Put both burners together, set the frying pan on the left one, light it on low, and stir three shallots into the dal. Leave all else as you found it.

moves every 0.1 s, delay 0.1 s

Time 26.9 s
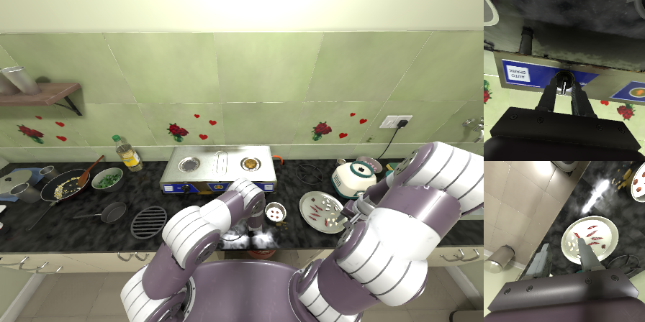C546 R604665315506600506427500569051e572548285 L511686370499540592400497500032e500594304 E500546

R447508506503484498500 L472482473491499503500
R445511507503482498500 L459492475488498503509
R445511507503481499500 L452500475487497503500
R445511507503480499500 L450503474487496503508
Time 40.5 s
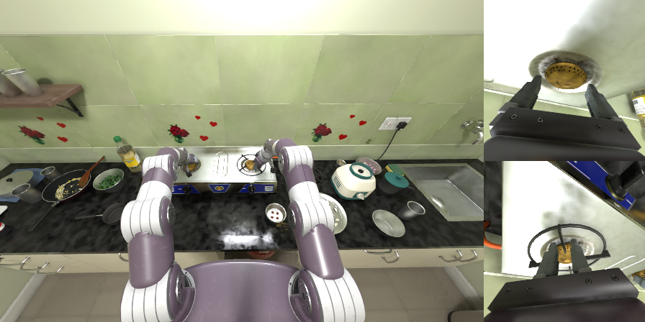C546 R523681406478594527423500436027e540589332 L418681417489583555402500480086e437595328 E500546

hold
R501486498 L501487497
R501473496500501501503 L502477492500500500495
R504465486501505502500 L507476478497500500500
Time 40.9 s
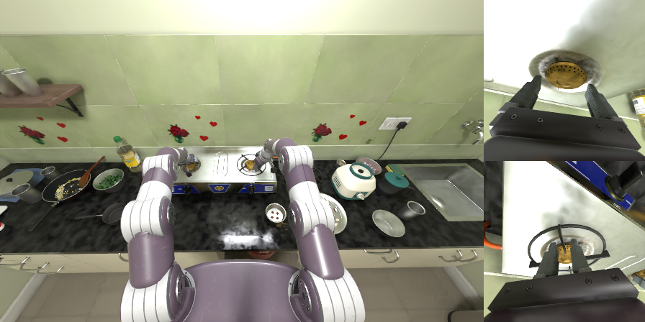C546 R523678406478594527423500436027e540585330 L418678416489583555402500480086e438591326 E500546

R508466473501509503509 L512484463494500499490
R512469461502512505500 L515490453491501498500
R515475454502515507504 L517496449490501498494
R518482450503517508500 L518499448489501498500
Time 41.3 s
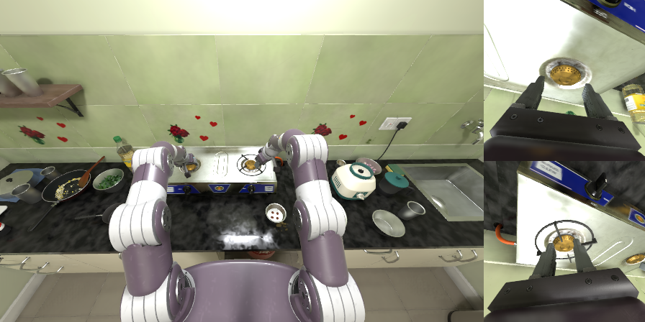C546 R526665395477592533415497448040e543565319 L422672402490587548402500480068e440577319 E500546

R521487449503517507504 L518500448489502498494
R524493451503516506500 L516500450489502498500
R525498453503515506500 L515500452490502498493
R527503453503516504500 L516500451490502498500
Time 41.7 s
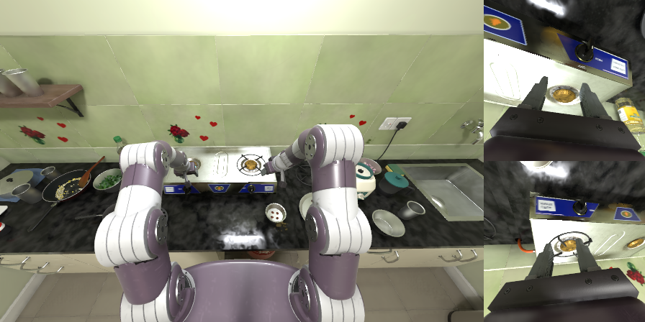C546 R534659375476587544405490469044e548553305 L429672382494593535402500483055e443568311 E500546

R530507451503517501505 L517499449489502498494
R533509450502517497500 L517499446489502499500
R534511452499517493500 L517499446489502499494
R527510462497514493500 L515500453490502498500
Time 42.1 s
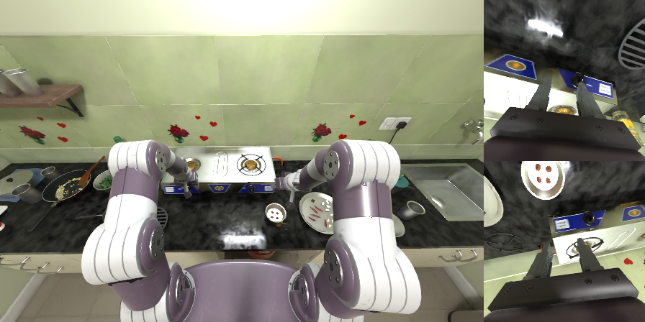C546 R547662356488584552401491492049e549555286 L436672361496597523401500485043e446561303 E500546

R517507476497510494500 L512500464492502499500
R510505486498507496500 L509500472493502499500
R508503489498505497500 L508500473494502499497
R505502492 L508499475494501499500
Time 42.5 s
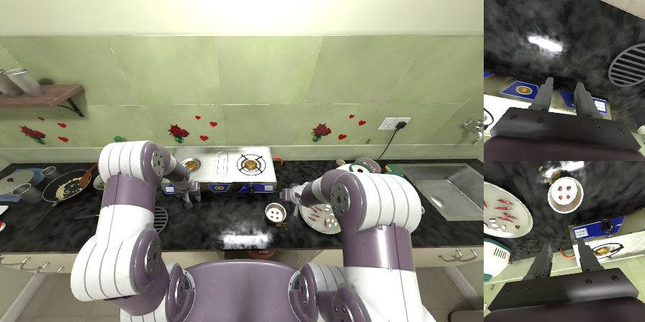C546 R553664347500586550400497506049e549557279 L441672347498599513401500488040e448558299 E500546

R502500496500501498500 L507499479495501499500
L504499487
hold
hold
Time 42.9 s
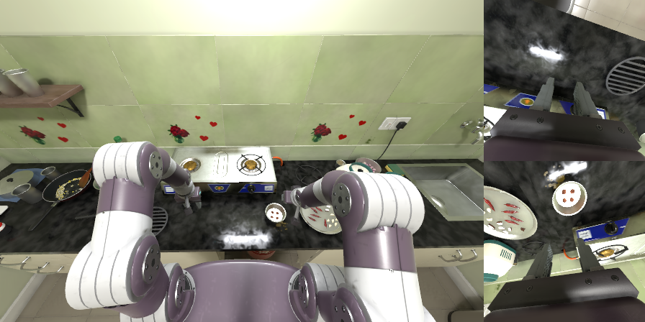C546 R554665346503587550400499507049e549556279 L443672340499600508401500490040e448557297 E500546

hold
hold
hold
R499500499
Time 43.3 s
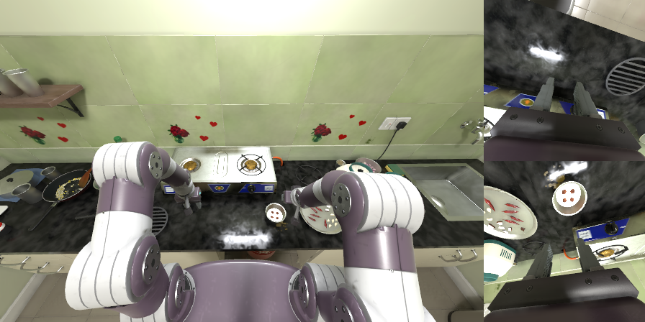C546 R554665346503587550400499507049e549556279 L443672340500600507401500490040e448557297 E500546

L500500499
hold
hold
hold
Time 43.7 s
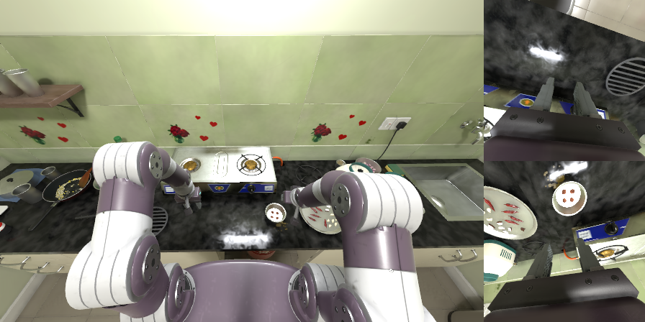C546 R554665346503587550400499507049e549557279 L443672340500600507401500490040e448557297 E500546

B500499502
B497494510
B493486524
B489477540
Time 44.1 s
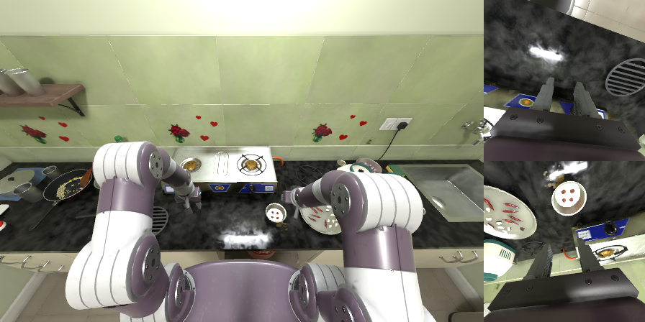C546 R555665346503587550400500507049e550557278 L444672340500600507401501490040e450557295 E500546

B486470553
B484464563
B482459570
B482457574
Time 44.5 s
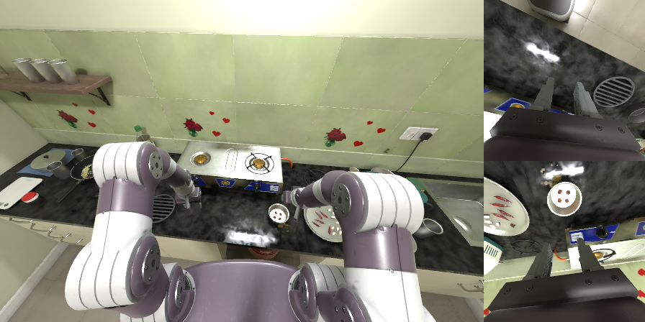C546 R554665346503587550400499507049e550557279 L444672340500600507401500490040e449557295 E500546

B482457574
B483460570
B484464563
B487471552
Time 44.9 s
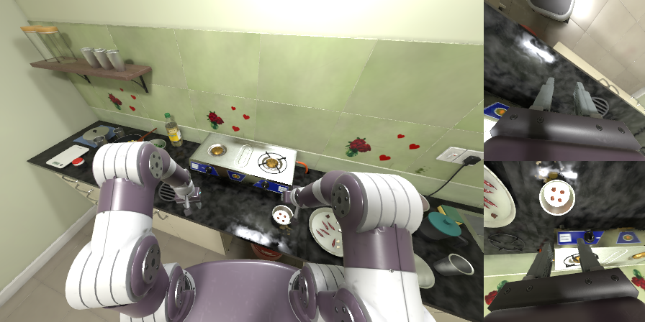C546 R554665346503587550400499507049e549557279 L443672340500600507401500490040e448557296 E500546

B490478538
B494487522
hold
hold
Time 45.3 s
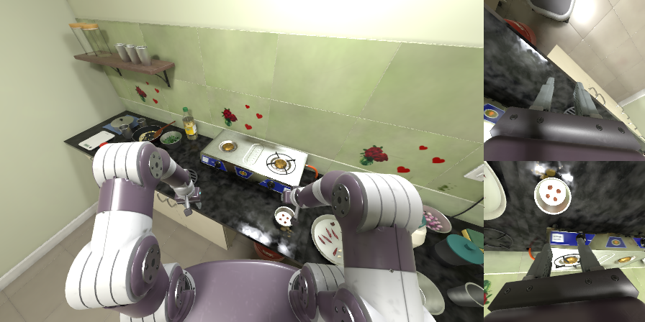C546 R554665346503587550400499507049e547557279 L443672340499600507401500490040e447557298 E500546

hold
hold
hold
hold
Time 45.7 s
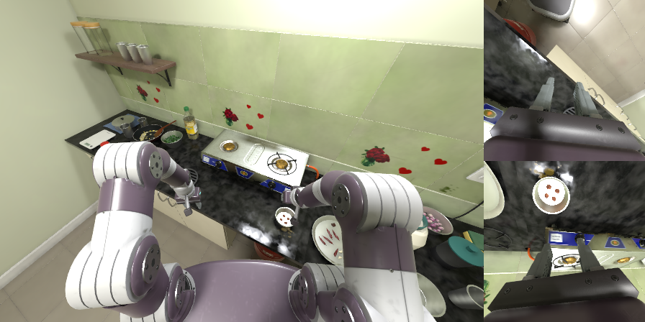C546 R554665346503587550400499507049e549557279 L444672340500600507401500490040e449557297 E500546

hold
hold
R511502503499505501500
R523506507497511502500
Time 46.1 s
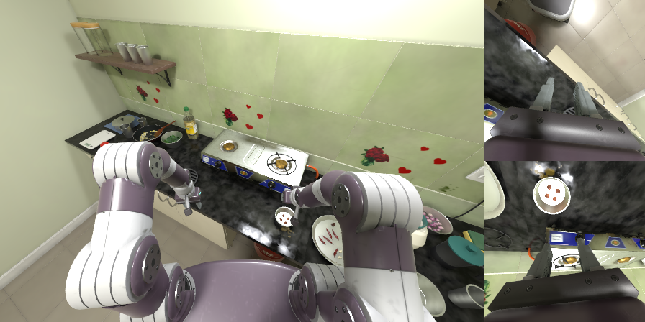C546 R555665346503587550400499508049e549557280 L443672340500600507401500490040e448557297 E500546

R536510512496516503500
R544512515495519504500
R549513516495520505500
R551512516495521505500
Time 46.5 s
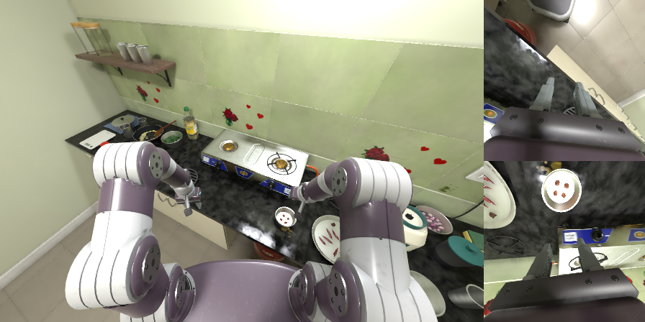C546 R569670351509590542405495531049e556558295 L443672340500600507401500490040e448557297 E500546

R552512516495521504500
R552512516496521503500e527515526 Le500500499
R553512516498521501500
R554511516499522498500
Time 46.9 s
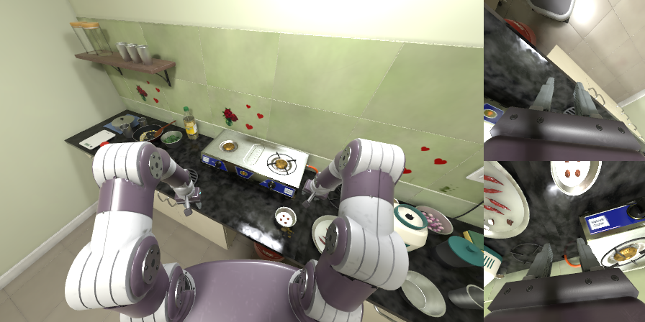C546 R589677358515593532419493558049e567565306 L443673340500600507401500490040e448558297 E500546

R553512516499524495500
R551512516500524494500
R551512517501524493500
R551512517501523492500
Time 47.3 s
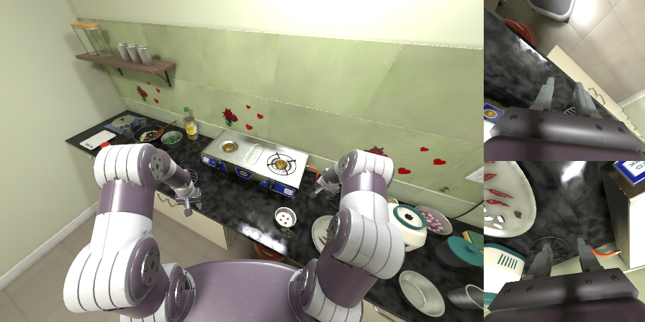C546 R611683365529593523441498581049e573579311 L443673340500600507401500490040e448558297 E500546

R550512516501523492500
R549513516502522492500
R547515516503519493500
R542516514503516494500
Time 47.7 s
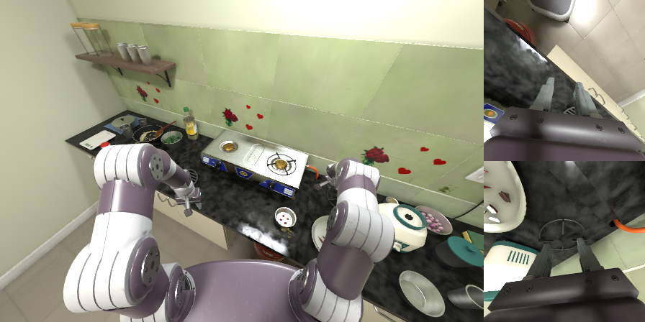C546 R631690372543589512469501595049e580597318 L443673340500600507401500490040e448558297 E500546

R533514511503513495500
R523510507502509496500
R512504503
R503500501
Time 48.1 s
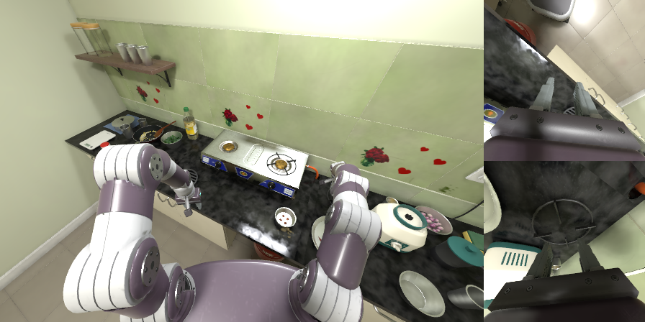C546 R644696375549587507485501599049e584609321 L443673340499600507401500490040e448558296 E500546

hold
hold
hold
hold
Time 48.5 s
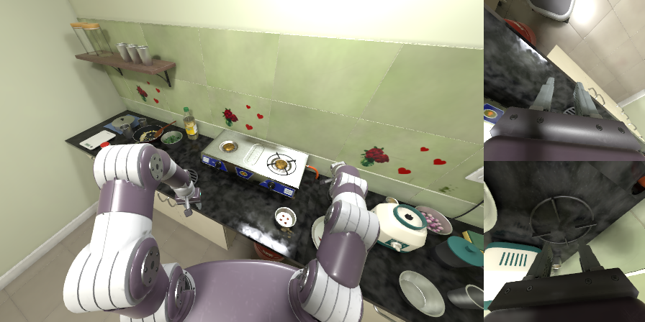C546 R644696376550587507485500599049e584610321 L443673340499600507401500490040e448558297 E500546

R500498500
hold
hold
hold
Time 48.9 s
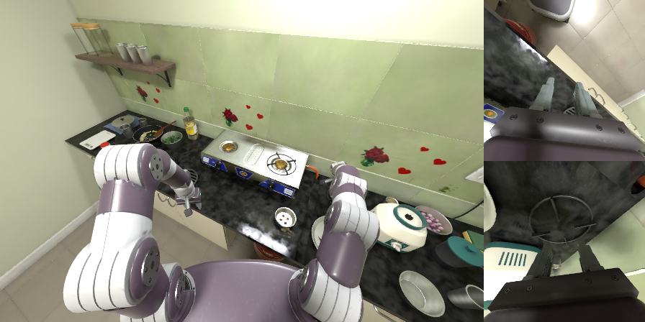C546 R644696376550587507485500599049e584610321 L443673340499600507401500490040e448558297 E500546

R498509498500499500492
R497520497500499500483
R497529496501498500500
R497530497501498500500
